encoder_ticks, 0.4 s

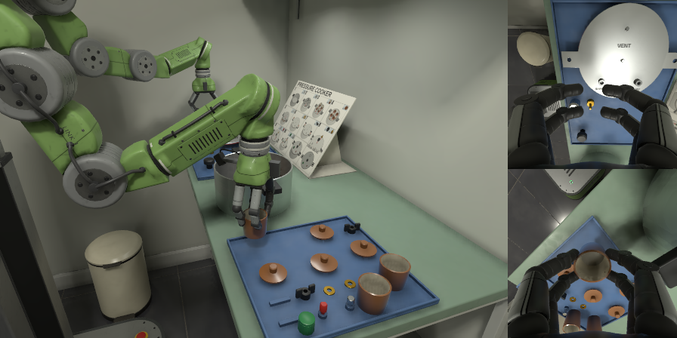R joints 2 17 -8 110 105 165 52, 477 -209 96, 0 0 -100, 63 78 0, 37, tips 19 -26 146, 18 27 146, -18 26 146, -18 -26 146. L joints 38 22 44 37 133 129 -86, 502 531 146, 0 0 -100, 100 -2 0, 24, tips 18 20 131, 18 -20 131, -18 -20 131, -18 20 131. Torso joints 790. Base. Camera 298 -759 465, 28 87 -41, 95 -31 -1
2071,2239,1954,3297,3241,3928,2637,37,19,-26,146,18,27,146,-18,26,146,-18,-26,146,2485,2299,2551,2464,3566,3520,1070,24,18,20,131,18,-20,131,-18,-20,131,-18,20,131,790,0,0,2048

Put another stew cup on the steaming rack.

1959,1906,2652,2928,3242,3924,2745,22,19,-11,142,18,4,139,-18,4,139,-18,-4,139,2486,2298,2551,2465,3568,3519,1071,24,18,20,131,18,-21,131,-18,-21,131,-18,20,130,790,0,0,2048
